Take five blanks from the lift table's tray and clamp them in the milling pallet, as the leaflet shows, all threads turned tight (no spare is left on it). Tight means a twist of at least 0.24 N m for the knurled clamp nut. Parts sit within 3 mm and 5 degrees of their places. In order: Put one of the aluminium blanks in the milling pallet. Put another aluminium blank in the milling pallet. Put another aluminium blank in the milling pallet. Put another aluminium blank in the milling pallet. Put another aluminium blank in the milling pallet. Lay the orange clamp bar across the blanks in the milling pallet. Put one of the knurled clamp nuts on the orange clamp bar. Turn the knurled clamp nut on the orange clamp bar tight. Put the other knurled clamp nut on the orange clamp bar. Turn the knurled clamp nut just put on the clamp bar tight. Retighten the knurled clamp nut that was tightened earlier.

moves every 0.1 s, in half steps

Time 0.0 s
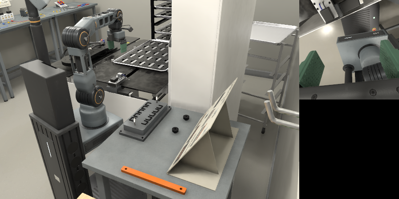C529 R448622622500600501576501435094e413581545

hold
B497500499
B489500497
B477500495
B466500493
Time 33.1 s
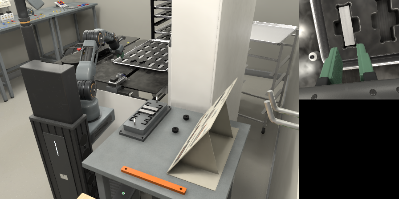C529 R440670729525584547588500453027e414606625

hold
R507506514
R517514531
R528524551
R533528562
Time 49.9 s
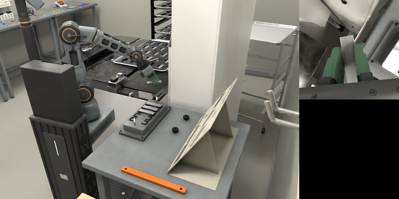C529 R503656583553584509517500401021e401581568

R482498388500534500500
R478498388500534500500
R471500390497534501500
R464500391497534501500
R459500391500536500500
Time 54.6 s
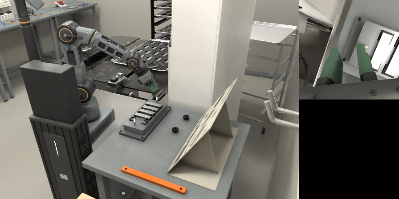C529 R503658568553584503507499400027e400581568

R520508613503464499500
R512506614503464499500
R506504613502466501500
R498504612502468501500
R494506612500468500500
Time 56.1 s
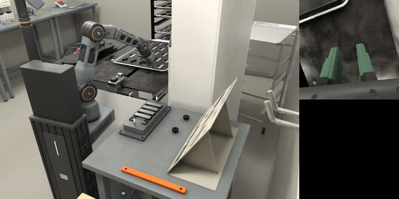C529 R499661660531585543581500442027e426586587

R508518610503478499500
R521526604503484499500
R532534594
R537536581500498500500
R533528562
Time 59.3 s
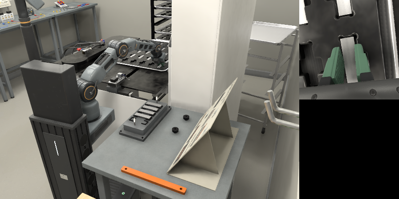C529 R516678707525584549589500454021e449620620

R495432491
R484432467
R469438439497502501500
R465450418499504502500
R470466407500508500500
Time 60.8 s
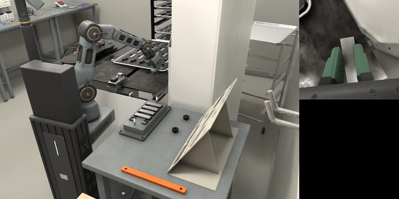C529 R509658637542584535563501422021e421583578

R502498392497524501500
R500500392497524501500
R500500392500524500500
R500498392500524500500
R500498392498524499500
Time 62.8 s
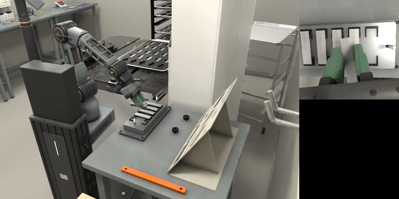C529 R484657522550584480462501408021e394582575

R483536437499520502500
R503552467498508499500
R513550484498504499500
R512536492
R506520496
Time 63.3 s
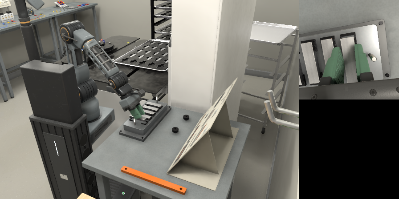C529 R484668512548584475453501412021e404581569

hold
hold
hold
R498498504504498506500
R496498505506498511500
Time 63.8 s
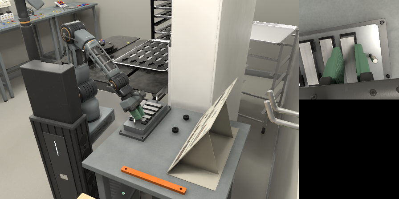C529 R483669513546586477453501412021e404581569

R497502503503500508500
R500506500
R500508500
R500508500
R503508499
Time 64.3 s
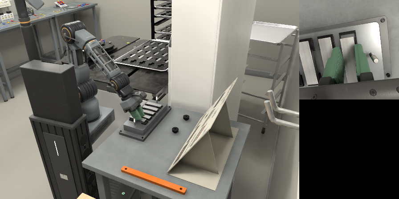C529 R483670513544587477453500412021e405581568

R505506498
R503508499497500497500
R498510499495500491500
R497512501
hold
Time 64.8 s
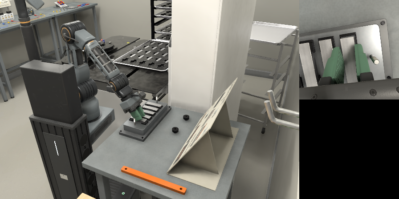C529 R484670513548584475453500412021e405581568

R497512501500500500500
hold
hold
R500504500504500506500
R501496498505500509500
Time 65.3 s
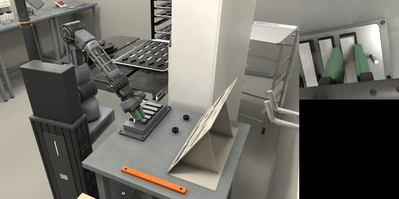C529 R484670512546585476453501412021e405581568

R503496497505500509500
R503498497504500506500
R501504498
R500506500
R503506499
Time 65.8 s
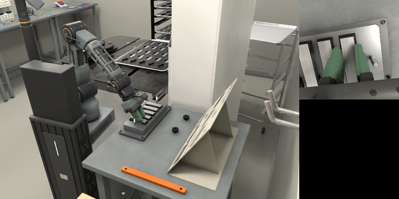C529 R484671512543588478453501412021e407581567

R505504498498500499500
R503504499496500494500
R502506501496500490500
R500504500497500492500
hold
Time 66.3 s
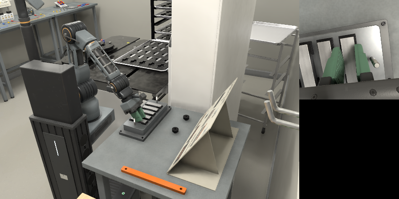C529 R484671512548585476453501412021e406581567

hold
R503502499500500500510
R503502499500500500506
hold
hold
hold
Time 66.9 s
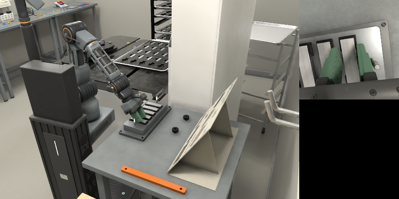C529 R485672512548585476453501412027e407581567

hold
R500498500
R500484500
R497464501500500500505
R487444510499500502500
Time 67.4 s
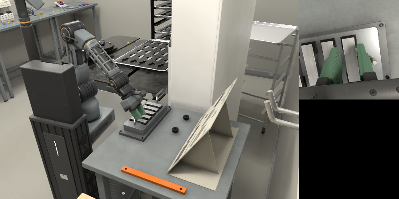C529 R484666512547585476453501412027e404581569

R474436515500500504517
R456458505503500508500
R445488485506500511500
R461508449506500511500
R483518417506498511500
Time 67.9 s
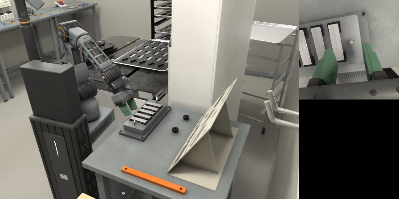C529 R473660506540589479454500411044e398581575

R495522400506498511500
R495522398504500510500
R495520400503500508500
R495520400505500509500
R495520400504500510500
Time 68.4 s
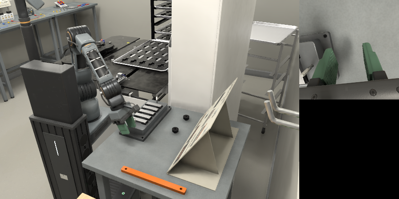C529 R472665478532593484455501411044e414583554

R495520400502498510500
R495520400503498508500
R494520402505500509500
R494520406502500510500
R495518413503500508500
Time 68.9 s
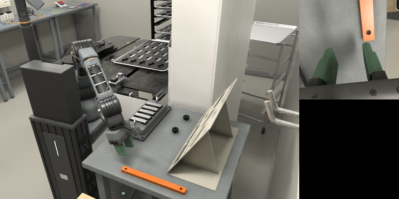C529 R471670452524596489456500410044e423592531

R499512436502500505500
R498508458500500504500
R500504480
R501502492
R501500498
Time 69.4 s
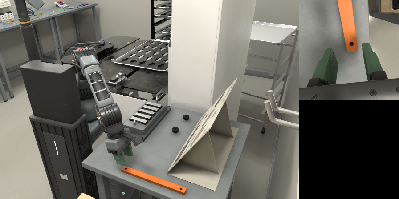C529 R470672444522597490456500410044e426599523

hold
hold
R512502492
R529506484500500500497
R548512475
R562516467500502500500
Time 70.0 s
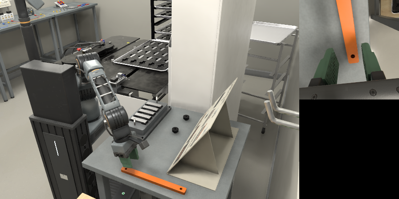C529 R478673439521597490456500410041e429603519

R571518461
R574518458498502499496
R568520462498502499500
R557524468
R535528480
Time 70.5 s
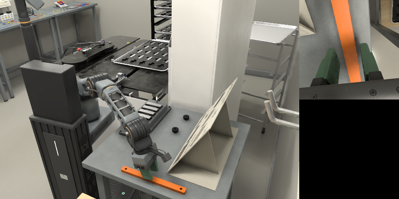C529 R496679430521597489454500411037e441624508

R514528493
R503524499
R500522500500502500473
R500514500
hold
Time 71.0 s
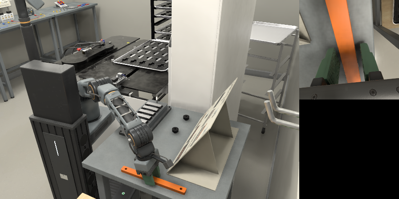C529 R497685429521597489454500411037e442628507

hold
hold
hold
hold
hold
R500496500
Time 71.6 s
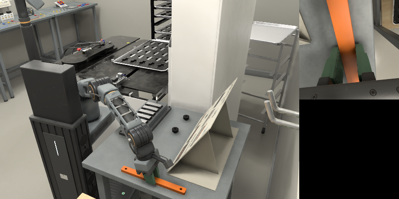C529 R497685429521597489454500411024e442628507

R500480500
R495462502
R471448512
R442446523
R422456536501496498500
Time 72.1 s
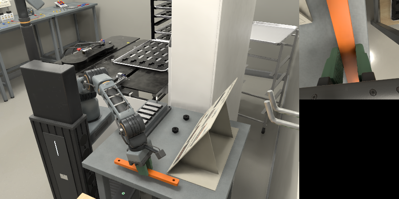C529 R488675433522597489454500411024e438618510

R416470549500492500500
R434476570500480500500
R458472589500466500500
R486472599501456503500
R508472603502450501500
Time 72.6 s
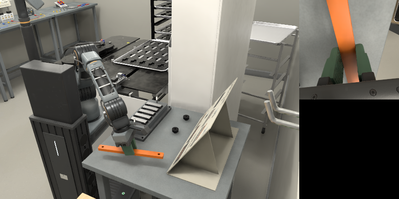C529 R476669455524597495482500402024e426596527

R516474605502448501500
R519472604500446500500
R519472604500446500500
R517474603500446500500
R517474603502446501500
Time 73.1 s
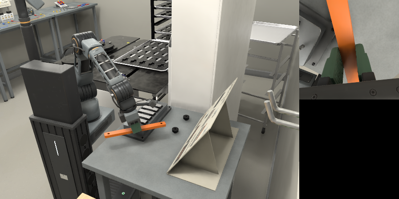C529 R481662483523597507532499405024e422587543

R517472603502448501500
R517474603501448498500
R517474603501446498500
R517472603500446500500
R519474599500448500500
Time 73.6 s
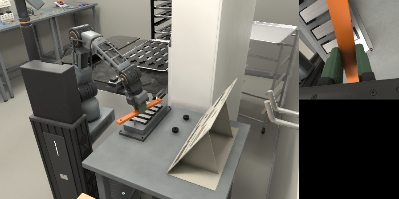C529 R485656512517597517574498433024e417583556

R516488591502452501500
R513502577502458501500
R508518547500474500500
R504526517
R500518500
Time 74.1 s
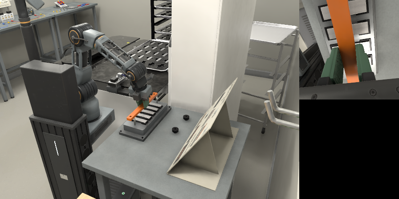C529 R487660525512597521588499453024e416582560

R501504498
hold
hold
hold
R506498516
R513500530502500501500
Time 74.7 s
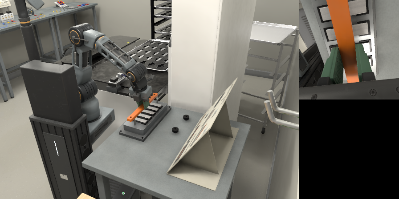C529 R488661527512597521588499453024e416582560

R516500535
R515502530501498503500
R510502517
R503504503500500500500
R498506499
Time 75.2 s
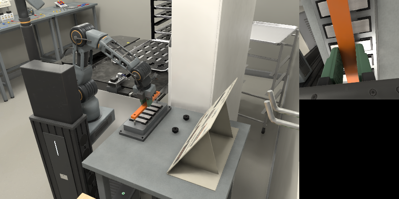C529 R491662533511597522589500454024e418582561

R498508499
R500506500
R500504500
R497500497
R496500494
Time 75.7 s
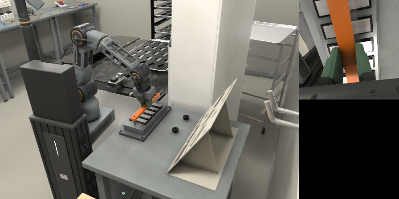C529 R491664532511597521589500454024e418582560

R497500497
R500498500
R500498500
hold
hold
hold
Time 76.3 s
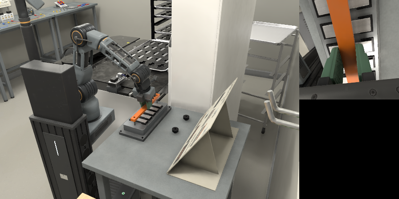C529 R491665532511597522589500454024e419582560

R500506500
R500516500
R500518500
R500514500
R498512499
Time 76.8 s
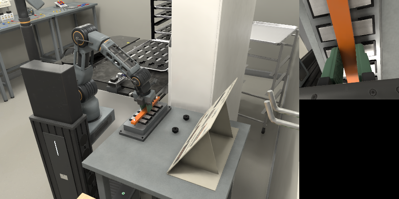C529 R491670532511597522589500453024e420583559

R498510499
hold
hold
R500500500501500498512
hold
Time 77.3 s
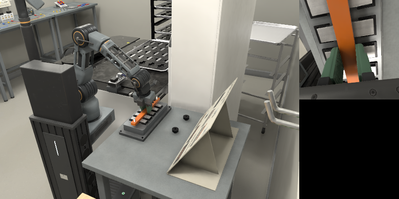C529 R491671532511597521589500453024e421583559

hold
R500500500502500501500
hold
hold
R499496502
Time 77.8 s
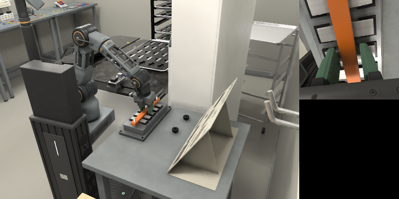C529 R491671532511597521589500454036e421583559

R499482502
R502464501
R513444499498498499500
R529438499497496501504
R557472498494494504500
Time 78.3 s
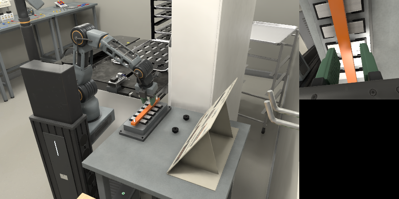C529 R495659532510597520589500455036e419582560

R585512499489490506507
R598534498487488505500
R596536499487490505511
R594536499487490505500
R596538499486490503500
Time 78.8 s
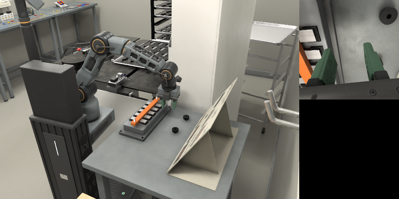C529 R522667532503600509594501465047e442591555

R592538498488490503500
R583532498488490503503
R565526500490492502500
R543518501
R520508500498498499500
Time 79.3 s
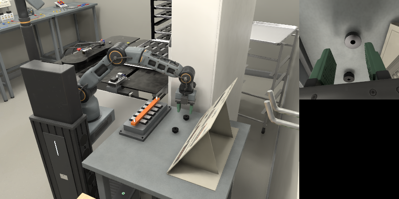C529 R539674532499600501596501471050e459605553

hold
hold
hold
R504516500500500500493
R506532501500500500491
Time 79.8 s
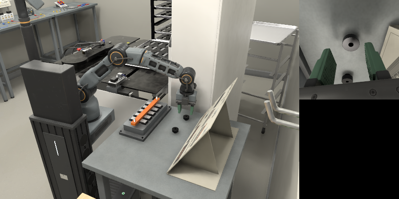C529 R540676532500600501596500471050e460606553

R506540501
R504538502
R501532503
R500526500498500499477
R498514499
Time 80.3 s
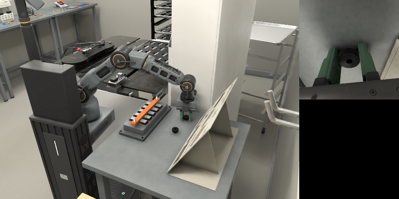C529 R541685532500600500596500471031e463609553

R500504500
hold
R500500500
R500484500
R497466503500494500500
R476452516500472500500
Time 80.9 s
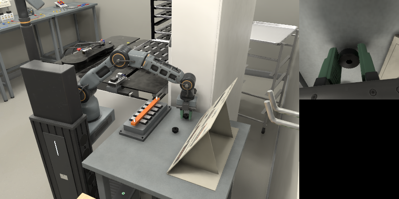C529 R540682532500600500596500473030e462607553

R454450532502446501500
R441450542502430501500
R433452545500422500500
R430454548500416500500
R429454550501416503500
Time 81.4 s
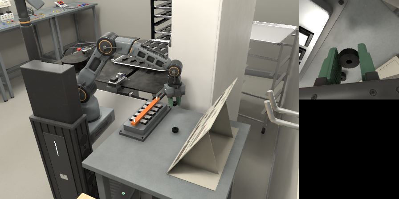C529 R524668543501600500592499538030e445592560

R431454549501416503500
R432454547501416503500
R436458544500424500500
R447466538500436500500
R466490525501458503500
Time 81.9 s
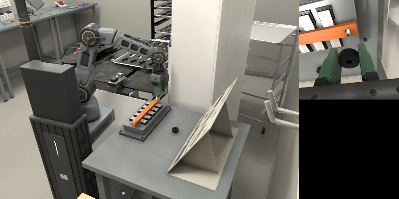C529 R506657556501600500543500590030e425583566

R485512511501480503500
R497516503
R497506501500498500500
hold
hold
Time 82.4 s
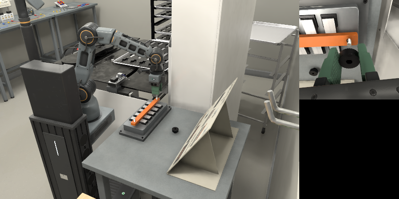C529 R504659557500600500535500594030e424583566

hold
R500508500
R497516501
R497516501
R499512502
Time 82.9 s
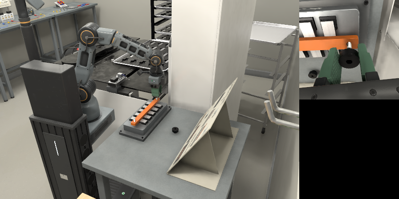C529 R504662557500600500535500594030e425583566

R500510500
R500510500
R500510500
R500510500
R500506500
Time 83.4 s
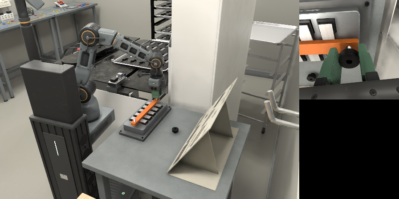C529 R504665557500600500535500594030e426584566

hold
hold
R500508500
R500514500500508500500
R500510500500544500500
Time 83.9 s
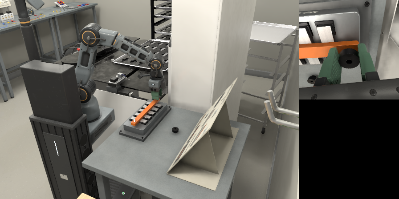C529 R504667557500600500541500591031e427584566

R502502501500584500500
R502502501500602500500
R502502501498604499500
R502502501498604499500
R502502501500606500500
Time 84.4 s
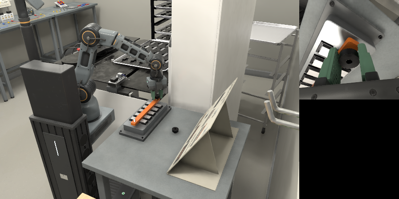C529 R504667557500600500598500518030e427584566

R504502502500606500500
R504502502498606499500
R504502502498606499500
R504502502498606499500
R504502500498604499500
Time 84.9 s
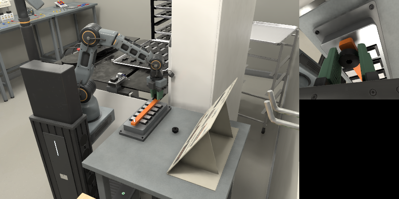C529 R504667557500600500567500426030e427584566

R504502500498604499500
R504502500498606499500
R504502500498606499500
R504502500498604499500
R505502498498606499500
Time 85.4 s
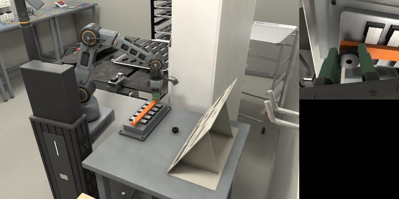C529 R504667557500600501474501403030e427584566

R503502497498606499500
R503502497497606501500
R503502497497606501500
R503502497497604501500
R503502497497604501500
